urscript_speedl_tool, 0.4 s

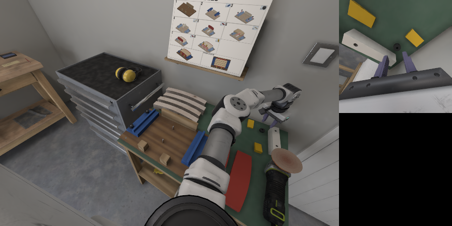R 552 562 487, 17 98 9, -42 0 91, 38. Base. Head 22 45. Camera 662, 0 71 71, 100 0 0

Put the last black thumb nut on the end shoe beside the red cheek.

speedl(in_tool([-0.003, 0.004, 0.062, 0.00, 0.00, -0.09]), a=5)
rq_move(166)
set_base([0.000, 0.000, 0.000])
set_head([0.00, 0.00])
